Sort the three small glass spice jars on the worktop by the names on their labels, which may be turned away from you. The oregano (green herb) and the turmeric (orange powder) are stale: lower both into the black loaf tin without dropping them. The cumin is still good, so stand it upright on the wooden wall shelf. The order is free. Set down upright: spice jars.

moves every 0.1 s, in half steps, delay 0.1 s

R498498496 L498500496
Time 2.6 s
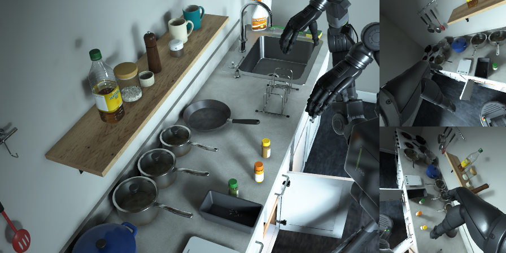C541 R577687563500600500406500467096t515488623i521606624m504606625r487607622l472604602e623705601 L578686482500600500594501534096t515512623i521394624m504394625r487393622l472396602e638697454

R493510495t500506501i500494501m500494500r500494500l500496502
R485526492500502500500t500511501i500489501m500488500r500488500l500491504
R471550488500506500500t500511501i500488501m500488500r500488500
R460572485500510500500t500506500i500495500m500490500r500490500
R449590482500512500500t500505500i500496500m500495500r500495500l501496502
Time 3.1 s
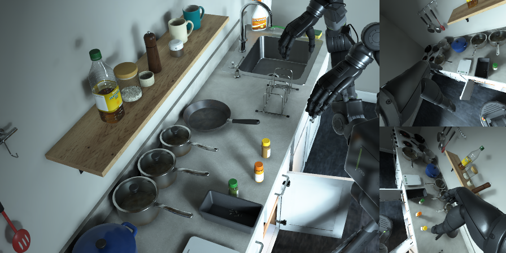C541 R573694562500600500405500469081t515499624i521594626m504595625r488595622l472596606e622707605 L579686482499600500594501534096t515512623i521394624m504394625r487393622l472396602e638697454

R447600481500512500500t500507501i500497500m500499500
R446604479500512500500t501524500i500487501m500495500
R446604479500512500500t500505500i500498500m500498500l500499501
R446602479500512500500t501517499i500492500m500494500
R444604480500512500500t499488499i500505499m500502500
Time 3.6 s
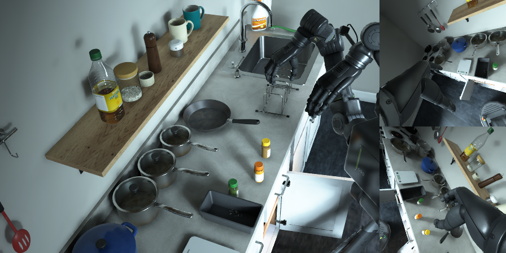C541 R560719558500600500402500479059t516514625i521586626m504589625r488591622l472593608e618716615 L578686482499600500594501534096t515512623i521394624m504394625r487393622l472396602e638697454

R446606479500512500500m500502500
R444606480500512500500
R444604480500512500500
R444604480501512502500i500501500
R446604479501512502500e462516502
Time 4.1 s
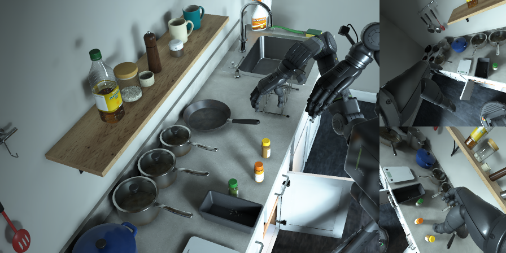C541 R547745554500600500401500489071t515504624i521590625m504590625r488591622l473592608e612722619 L578686482499600500594501534096t515512623i521394624m504394625r487393622l472396602e638697454

R446604479500512500500
R447604481500512500500
R447604481500512500500
R447604481499512503500
R447604481501512502500
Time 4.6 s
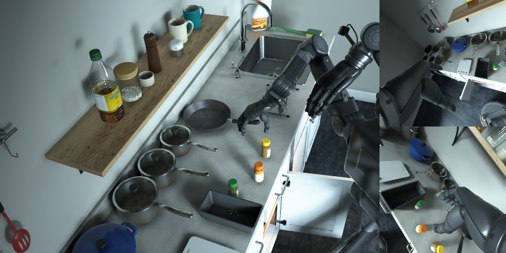C541 R534772549500600500400500500072t515504624i521590625m504590625r488591622l473592608e602724617 L578686482499600500594501534096t515512623i521394624m504394625r487393622l472396602e638697454

R447604481500512500500
R446604479500512500500
R445604482498512501500
R445604482499512503500
R448598483501512502500e425526456
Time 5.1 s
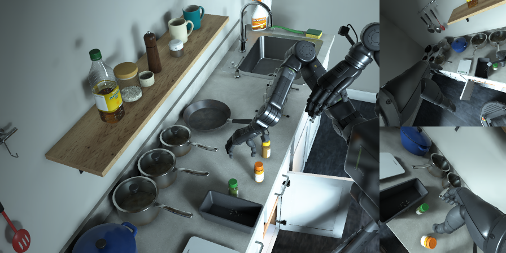C541 R520798545501600500400501510072t515504624i521590625m504590625r488591622l473592608e587723607 L578687482499600500594501534096t515512623i521394624m504394625r487393622l472396602e638697454

R449596482501512502500e422546465
R458580484501510502500e436548473
R469560489498508501500e456534476
R480532492e475516484
R493512495
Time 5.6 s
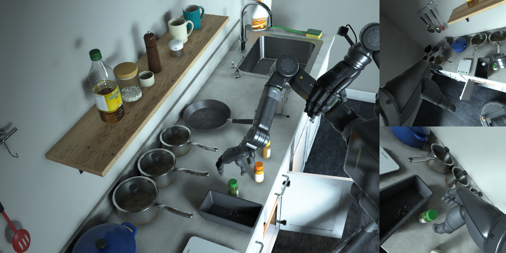C541 R510819542501600500402501518072t515504624i521590625m504590625r488591622l473592608e571731597 L578687482500600500594500534096t515512623i521394624m504394625r487393622l472396602e638697454

R501500497501500502500
hold
hold
hold
hold
R501496497
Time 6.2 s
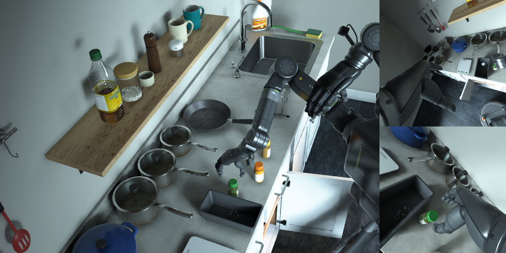C541 R510819542500600500402500518072t515504624i521590625m504590625r488591622l473592608e569732596 L578687482500600500594501534096t515512623i521394624m504394625r487393622l472396602e638697454

hold
L503498496
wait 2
R501500497t500502500i500499500m500499500l500499500
R504514498t500506500i500494500m500494500r500494500l500495501
R509532500t500506500i500489500m500489500r500488500l500495501
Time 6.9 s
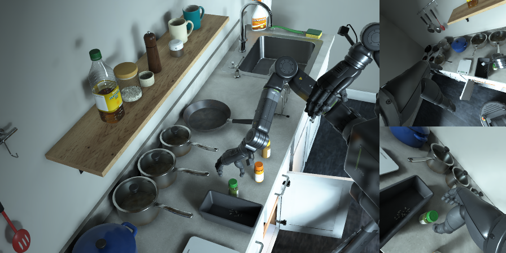C541 R510819541500600500402500518072t515504624i521590625m504590625r488591622l473591609e569732596 L578686482500600500594501534096t515512623i521394624m504394625r487393622l472396602e638697454

R510554502t500506500i500495500m500495500l499498500
R509566500t500505500i500495500m500495500r500495500l499502499
R506566499t500505500i500497500m500497500r500498500l499503498
R504548498t500501500i500499500m500499500l499502498
R502526499t501512499i500493499m500496499l499499498
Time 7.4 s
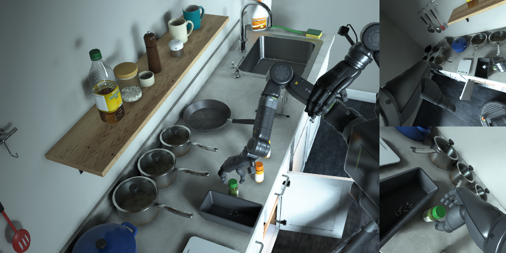C541 R511832542500600500402500518053t515512624i521580625m504580625r488580622l473582611e564738594 L578686482500600500594501534096t515512623i521394624m504394625r487393622l472396602e638697454

Rt500502500i500499500m500499500l499504499
Rt501510499i500494499m500496499l500501499
Rt500496501i500503501m500501501l500498499
Rm500501500l500498499
Rt499502501i500496501m500496501r500495500l500499500
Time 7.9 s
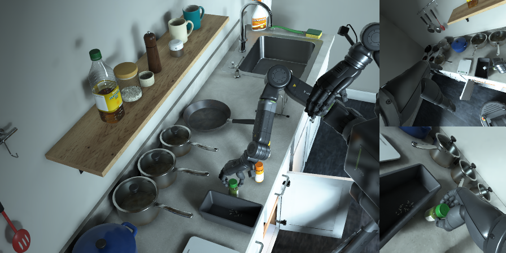C541 R511836542500600500402500518041t516520624i521575625m504577625r488579622l473583609e563739594 L578686482500600500594501534096t515512623i521394624m504394625r487393622l472396602e638697454

Ri500494500m500495500l500495500
Rt500505500i500494500m500495500r500495500
R501498497t500505500i500493500m500494500r500495500
Rt500505500i500493500r500495500l500495500
Rt500500499i500498500m500495500r500495500l500494500
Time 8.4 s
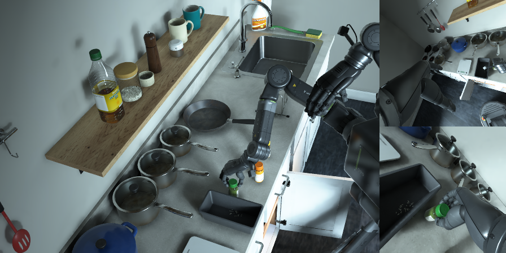C541 R511836542500600500402500518036t515521625i521572626m504572626r488573622l472577609e563739594 L578686482500600500594500534096t515512623i521394624m504394625r487393622l472396602e638697454

Rt501506498i500495498m500499499r500493500l500492500
Rt502518495i500490497m500497498r500493500l500491500
Rt503529492i499485496m500494498l500494500
Rt503530491i499484496m500493498
R502486499500498500500i499483495m500492497
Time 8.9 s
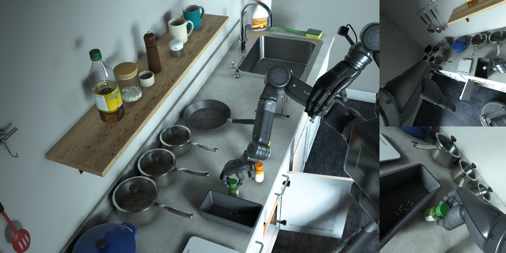C541 R511836542500600500402500518031t515524624i521569625m504570625r488564622l472566609e563740594 L578686482500600500594500534096t515512623i521394624m504394625r487393622l472396602e638697454

R502466499500492500500t502525492i499481495m500491497
R502438499500482500500
R501410497500474500500
R499390494500466500500
R493380488500462500500
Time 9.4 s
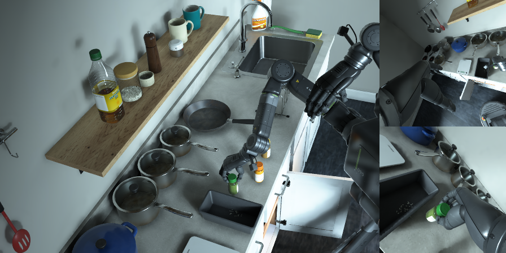C541 R511826542500600500400500508029t514526624i521569626m503570625r488563622l472566609e568735598 L578687482500600500594500534096t515512623i521394624m504394625r487393622l472396602e638697454

R485388476500460500500
R474402460500458500500
R458430439500456500500
R443464419502458499500
R440502414500460500500
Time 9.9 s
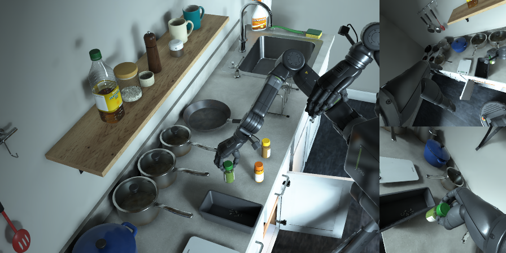C541 R506801535500600500403500474029t514526624i521569626m503570625r488563622l472566609e575728601 L578686482499600500594501534096t515512623i521394624m504394625r487393622l472396602e638697454

R451538429501460502500
R467558456501466502500
R487558480501474502500
R500542496498484501500
R504520500
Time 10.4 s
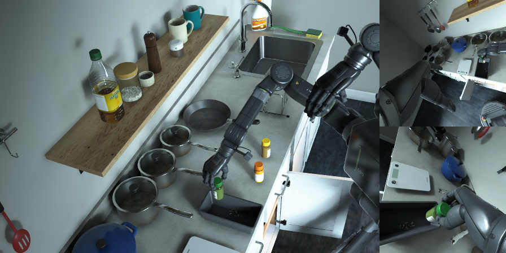C541 R495809520500600501416501446029t514526624i521569626m503570625r488563622l472566609e563736590 L577687482500600500594500534096t515512623i521394624m504394625r487393622l472396602e638697454

hold
hold
hold
hold
hold
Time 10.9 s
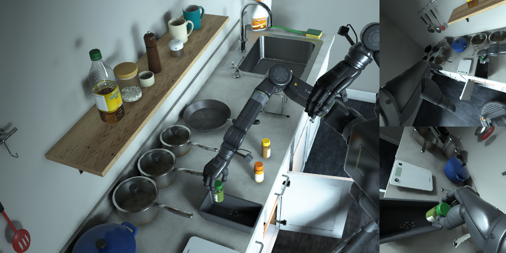C541 R495812520500600500418500443029t514526624i521569626m503570625r488563622l472566609e563738591 L578686482500600500594500534096t515512623i521394624m504394625r487393622l472396602e638697454

R503498501
hold
hold
R504496498
hold
hold
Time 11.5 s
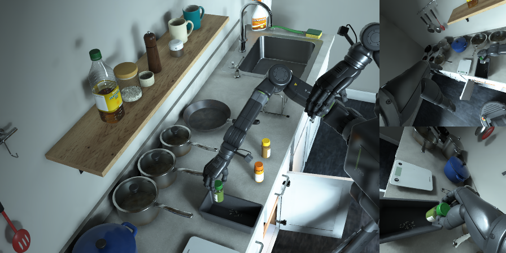C541 R496812520500600500418500443029t514526624i521569626m503570625r488563622l472566609e563738591 L578686482500600500594500534096t515512623i521394624m504394625r487393622l472396602e638697454

R504512498
R502532499
R502556499
R501568497
R503572496
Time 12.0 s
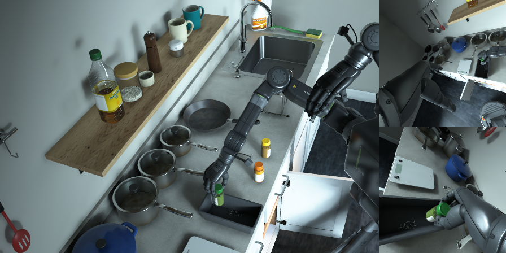C541 R495820520500600500418500443029t514526624i521569626m503570625r488563622l472566609e561740590 L578686482500600500594500534096t515512623i521394624m504394625r487393622l472396602e638697454

R501564497
R502550499
R502536499
R502522499
R502516499
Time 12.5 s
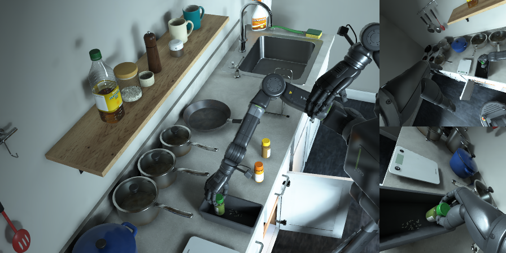C541 R495834520500600500418500443029t514526624i521569626m503570625r488563622l472566609e557744586 L578687482500600500594500534096t515512623i521394624m504394625r487393622l472396602e638697454

hold
hold
hold
hold
hold
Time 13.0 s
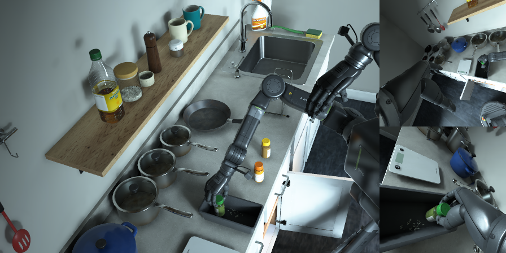C541 R495835520500600500418500443029t514526624i521569626m503570625r488563622l472566609e557745586 L578686482500600500594501534096t515512623i521394624m504394625r487393622l472396602e638697454

hold
hold
R502498499t503522493i499483495m501492498
Rt501510498i500492498m501496499
Rt500499500i500501500m500501500
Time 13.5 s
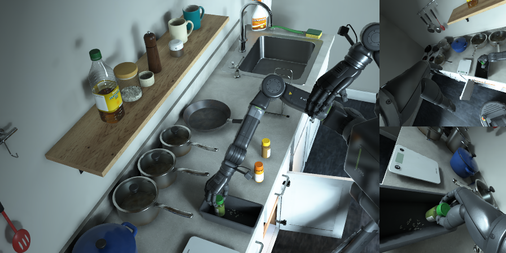C541 R495835520500600500418500443029t514526624i521569626m504570625r488563622l472566609e557745586 L578686482500600500594500534096t515512623i521394624m504394625r487393622l472396602e638697454

Rr500501500l500501500
Rt500499500i500502500m499502500r500502500l500502500
Rt500499500i500502500m500502500r500503500l500503500
Rt500497500i500504500m500504500r500505500l500505500
R502494499t501491500i500509500m500509500r500515500l500513500
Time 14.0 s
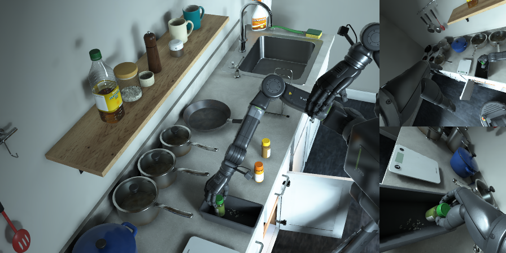C541 R495835520500600500418500443035t514523624i521572626m503572625r488565622l472568609e557745586 L578686482500600500594500534096t515512623i521394624m504394625r487393622l472396602e638697454

R502476499t501486500i500513499m500514500r500516500l500518500
R504454500t501483500i500515499m501516500r500520500l500520499
R508426502500498500500m501510500r500514500
R517410511500492500500i500506500
R542424536500480500500
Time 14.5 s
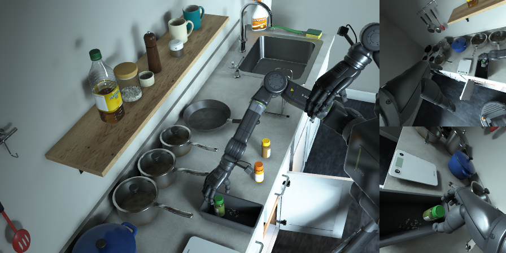C541 R496826521500600500418500443071t515504624i521589625m504590625r488589622l472592608e559742588 L578687482500600500594500534096t515512623i521394624m504394625r487393622l472396602e638697454

R570454563500468500500
R585486579500462500500
R590498583500458500500
R589506582502458499500
R591508581502456499500
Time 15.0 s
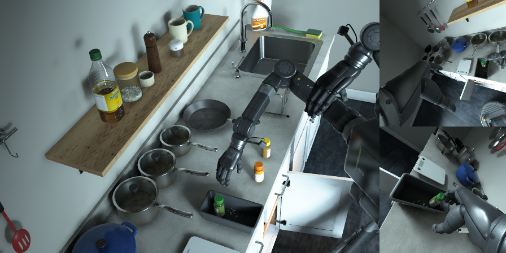C541 R513818538499600500438499422073t515503624i521591625m504590625r488591622l472592608e573747612 L578686482500600500594500534096t515512623i521394624m504394625r487393622l472396602e638697454

R590508579502458499500
R590508579501458497500
R586508576501460497500
R580508573501462497500
R563508559502468499500
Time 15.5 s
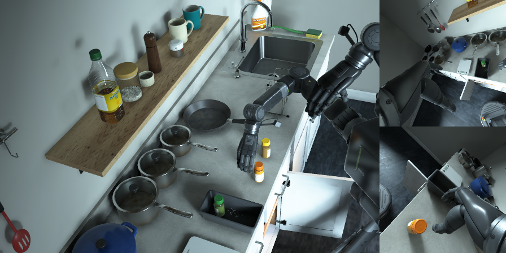C541 R534820557499600499468499405073t515503624i521591625m504590625r488591622l472592608e594771632 L578686482500600500594501534096t515512623i521394624m504394625r487393622l472396602e639697453

R546506543502476499500e541556510
R525504521e522526504
R508500507
hold
hold
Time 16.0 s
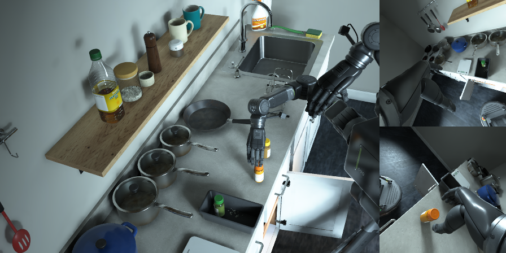C541 R542821565499600500482499402073t515503624i521591625m504590625r488591622l472592608e604785635 L578686482499600500594501534096t515512623i521394624m504394625r487393622l472396602e639697453

R499500498
hold
hold
R498500496
hold
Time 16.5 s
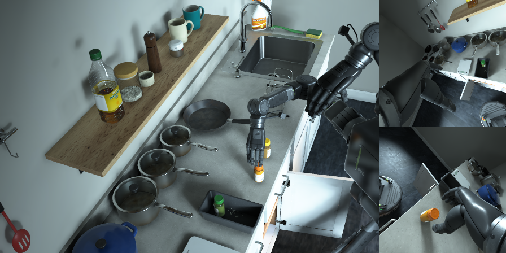C541 R542821565499600500481500402073t515503624i521591625m504590625r488591622l472592608e604785635 L578686482500600500594501534096t515512623i521394624m504394625r487393622l472396602e639697453

hold
hold
hold
hold
hold
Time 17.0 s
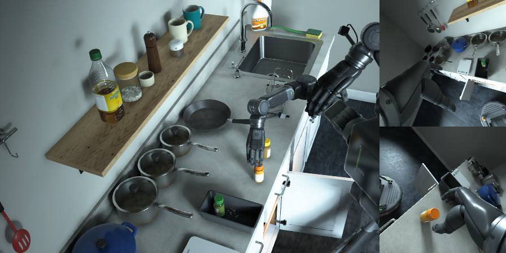C541 R542821565500600500481500402073t515503624i521591625m504590625r488591622l472592608e603785635 L578686482500600500594501534096t515512623i521394624m504394625r487393622l472396602e639697453

hold
hold
hold
hold
hold
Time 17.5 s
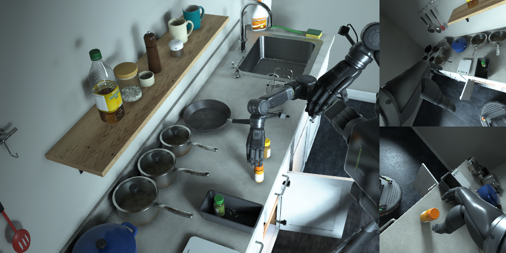C541 R542821565499600500481500402073t515503624i521591625m504590625r488591622l472592608e603785635 L578686482500600500594501534096t515512623i521394624m504394625r487393622l472396602e639697453

hold
hold
hold
hold
hold
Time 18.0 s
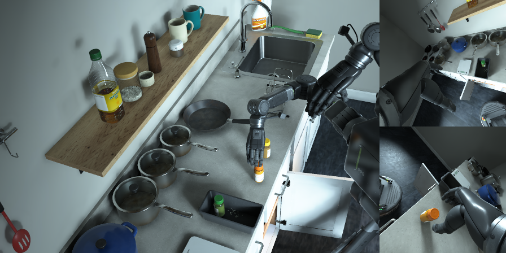C541 R542821565499600500481500402073t515503624i521591625m504590625r488591622l472592608e603785635 L578686482500600500594501534096t515512623i521394624m504394625r487393622l472396602e639697453

hold
hold
hold
hold
hold
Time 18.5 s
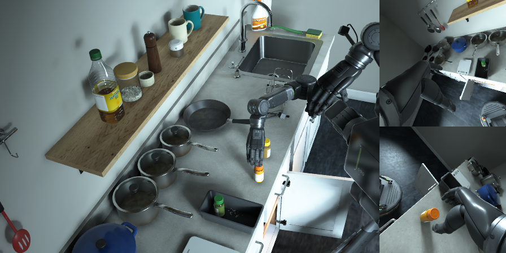C541 R542821565499600500481500402073t515503624i521591625m504590625r488591622l472592608e603785635 L578686482500600500594501534096t515512623i521394624m504394625r487393622l472396602e639697453

hold
hold
hold
hold
hold
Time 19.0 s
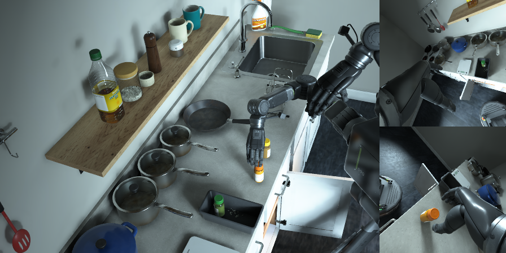C541 R542821565499600500481500402073t515503624i521591625m504590625r488591622l472592608e603785635 L578686482500600500594501534096t515512623i521394624m504394625r487393622l472396602e639697453

hold
hold
R499514498t500507500i500494500m500494500r500495500l501495501
R498532496i500488500m500489500r500490500l501489501
R498552496r500489500l500494501
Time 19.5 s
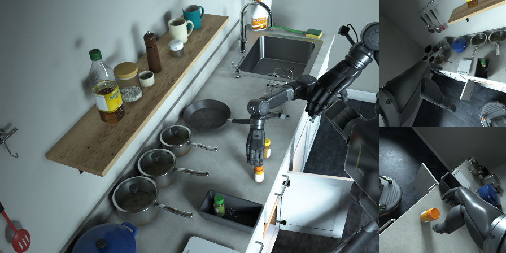C541 R542823565499600500481500402067t515506624i521587625m504587625r488588622l473589609e604785635 L578686482499600500594501534096t515512623i521394624m504394625r487393622l472396602e639697453

R498560496t500505500i500495500m500495500r500495500l500496500
R501558497t500505500i500498500m500498500r500497500l500498500
R501546497
R501526497t500503500i500497500m500498500
Rt501512499i500493499m500496499
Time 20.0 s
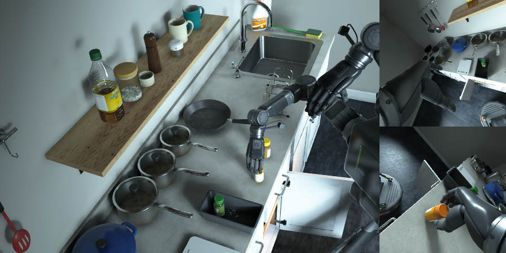C541 R542836565500600500481500402051t515514624i521579625m504579625r488580622l473581609e604786635 L578686482499600500594501534096t515512623i521394624m504394625r487393622l472396602e639697453

Rt500501500i500501500m500500499
Ri500503500m500501500
hold
Ri500501500
hold
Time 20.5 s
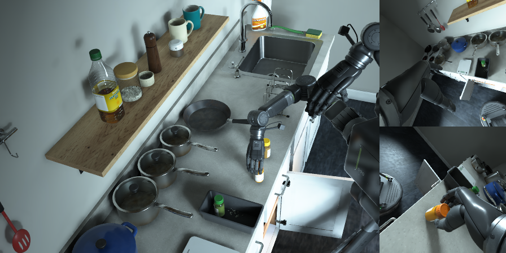C541 R542836565499600500481500402049t515515624i521579625m504579625r488579622l473581609e604786636 L578686482499600500594501534096t515512623i521394624m504394625r487393622l472396602e639697453

R498496496
hold
hold
hold
hold
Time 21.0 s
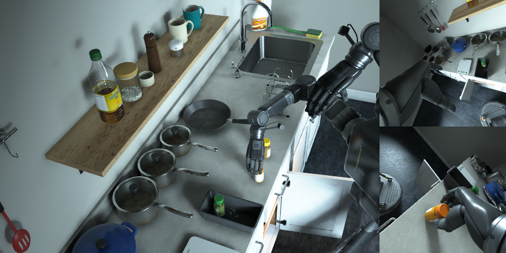C541 R542836564499600500481500402049t515515624i521579625m504579625r488579622l473581609e604786635 L578686482500600500594501534096t515512623i521394624m504394625r487393622l472396602e639697453

hold
hold
hold
hold
hold
